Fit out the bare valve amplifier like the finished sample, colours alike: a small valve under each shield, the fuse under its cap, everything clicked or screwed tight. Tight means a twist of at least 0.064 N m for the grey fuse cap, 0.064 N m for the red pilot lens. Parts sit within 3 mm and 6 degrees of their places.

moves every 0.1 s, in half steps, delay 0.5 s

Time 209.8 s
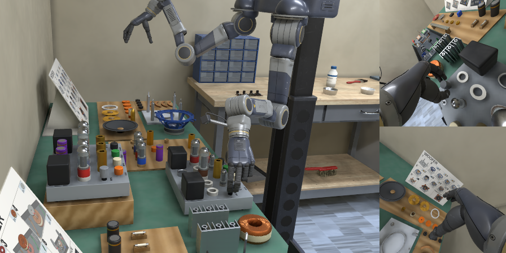C519 R440555715500600500403500475096t515488623i521606624m504606625r487607622l472604602e498566698 L537630503500600500489500599028t515475625i524432625m507431626r490460566l479461559e582601589

Lt502489498i499503499m499503498r500500499l500500499
L500498503500514500500t502482495i499506497m499506496r500500497l500500497
L501500501500556500500t502479494i498508497m499508496
L501500501501592501500i498509497r500500497l501500497
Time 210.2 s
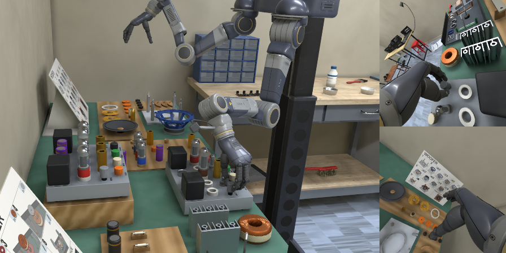C519 R440556715500600500403500475096t515488623i521606624m504606625r487607622l472604602e498566698 L536630503500600500431500572018t514471625i524437626m507438626r490460566l479461560e571597579

L501498501501604501500m500508497r500500497l501499497
L501498501500604500500i499510497r500500497
L501498501499604501500t501482494r500500497l500500498e541508522
L500498500499604501500m500509496r500500497l500500498e541502498
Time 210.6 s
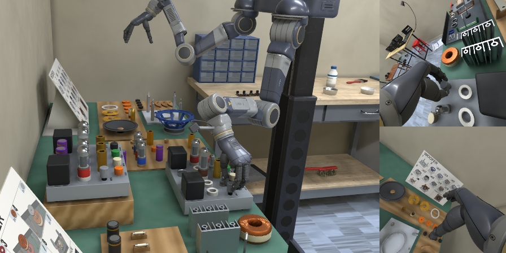C519 R440555715500600500403500475096t515488623i521606624m504606625r487607622l472604602e498566698 L536630503500600500433500574016t515469625i524438626m506439625r490460565l479461559e571597580

L499498501499606501500e538496474
L500498503500606500500
L501498501501606501500i498509497r500499498l500499498e524482435
L500500503501608501500
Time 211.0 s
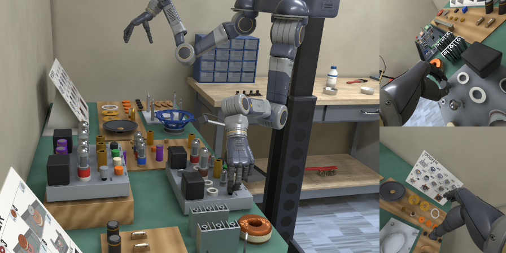C519 R440555715500600500403500475096t515488623i521606624m504606625r487607622l472604602e498566698 L536630503500600501501499600014t515468625i524438626m506439625r490460561l479460555e582602590

L501498504501610501500
L501498504501610501500r499499499l500499499
L501498504501610501500
L501498504500610503500t502485495i498507497m499507497
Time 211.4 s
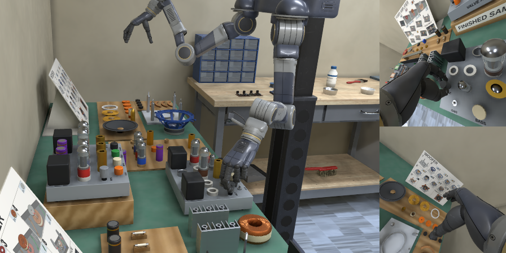C519 R440555715500600500403500475096t515488623i521606624m504606625r487607622l472604602e498566698 L536630503501600500572499570014t514468625i524439626m506439625r491460559l479460553e590601585

L501498504499610501500t501494499i499503499m500503499r501500500
L503498503500598500500t500501500i500499500m500499500l500501500
L503498503500524500500t500502500i501498500m501498500
L503498503500440500500t500503500i500497500m500497500e533542543
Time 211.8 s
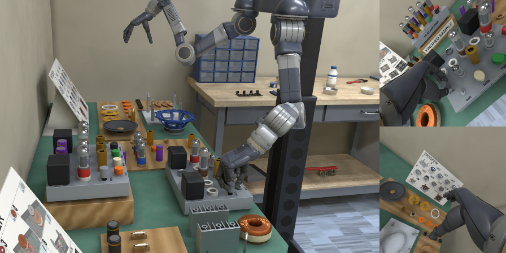C519 R440555715500600500403500475096t515488623i521606624m504606625r487607622l472604602e498566698 L536631503501600500600499494014t514468625i524439625m507439625r490459557l479459551e593593566

L504498504500400500500t500503500i500496500m500496500
L503498503499390501500t501505500i500495500m500494500r499501502l501501502
L501498501499390501500t501503500i500496500r499501506l501501505
L499498501500390500500m500498500r499501505
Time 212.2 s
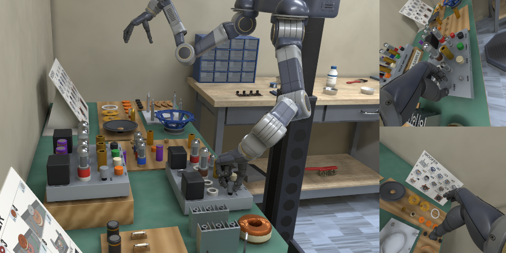C519 R440555715500600500403500475096t515488623i521606624m504606625r487607622l472604602e498566698 L536631503500600500564500424016t514470625i524438625m506439626r491459557l478459551e586578546

L499500501500390500500
L501500501500392500500t501499500r500500502l500500503
L501498501500394500500r500500502l500500503
L501498501499396499500r500500502
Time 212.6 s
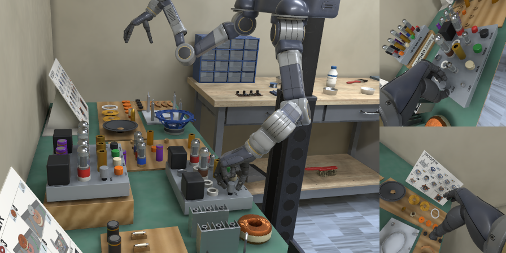C519 R440555715500600500403500475096t515488623i521606624m504606625r487607622l472604602e498566698 L537631503500600500597500475025t514474625i524434625m506434626r491459557l478460551e593590561

L500498500499396499500r500500502l500500502e470506535
L500500500499396499500r500500502e458502516
L499502501501394499500e454498494
L499500501500392500500t500496500i500502500m500502500
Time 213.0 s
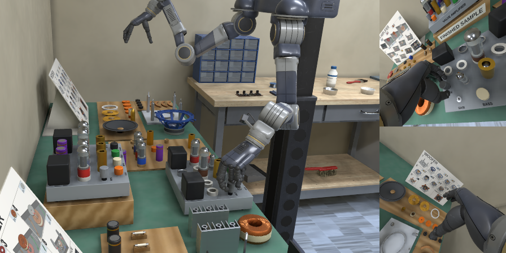C519 R440555715500600500403500475096t515488623i521606624m504606625r487607622l472604602e498566698 L536631503500600501583500555029t515475625i524431625m507432625r490460562l479461556e591600582

L499498501499416499500t500493500i500505500m500505500
L500498500500450497500i500505500m500505500
L501498501501476499500i500505500m500506500
L501498501t500499499i500505500m500506500
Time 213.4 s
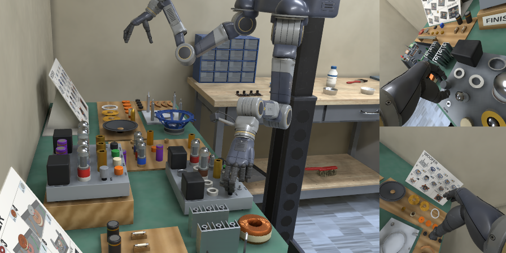C519 R440555715500600500403500475096t515488623i521606624m504606625r487607622l472604602e498566698 L537630503500600500519500598028t515475625i524431625m506432625r490460565l478461559e585602591

Li500506500m500506500
Lt501491498i499502499m500502499
Lt502484496i498504498m499504497r500499498l501500498
L500500503500530500500t502478493i498507497m499506496r500500497
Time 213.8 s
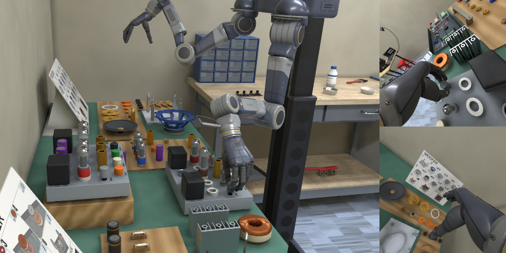C519 R440555715500600500403500475096t515488623i521606624m504606625r487607622l472604602e498566698 L536630503500600500459500591020t515471625i524435625m506436626r490460566l478461559e577600585

L501500501500570500500m499507496r500500497l501500497
L503500500500592500500t502481494i499509497r500500497
L503498500500596500500m500508497r500500497l501500498
L501498499500594500500r500500497l500500498
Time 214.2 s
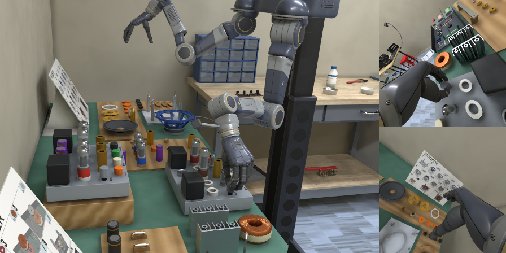C519 R440555715500600500403500475096t515488623i521606624m504606625r487607622l472604602e498566698 L537630503500600500456500590017t515471625i524439626m507440626r490460566l478461559e576600584

L500500500500594500500
L500498500499596501500r500499497l500500498
L501498501500598503500
L500498503501600501500r500499498l500499498
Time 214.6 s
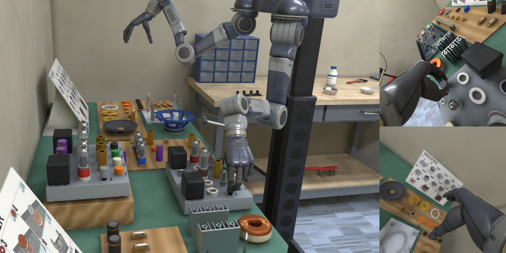C519 R440555715500600500403500475096t515488623i521606624m504606625r487607622l472604602e498566698 L536630503500600500498500600015t514468624i524437626m505439625r490460562l479461556e582602590

L500498503500600500500
L500498503499600501500e504470415
L500498503499600501500r499499499l500499499
L500498503500600500500
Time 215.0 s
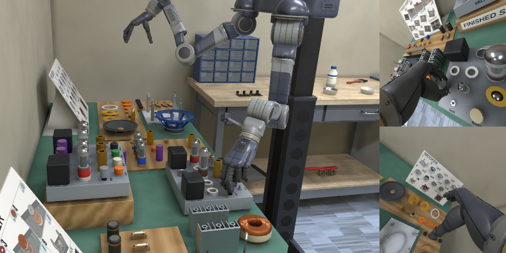C519 R440555715500600500403500475096t515488623i521606624m504606625r487607622l472604602e498566698 L537630503501600500564499577015t514468624i524438625m506439625r490460559l479461554e584602589

L500498503500600500500
L501498504500598500500t501491498i499505499m500504499
L501498504500598500500t500499500i500501500m500499500r501500500l500501500
L501498504501550501500t500501500i500498500m500498500
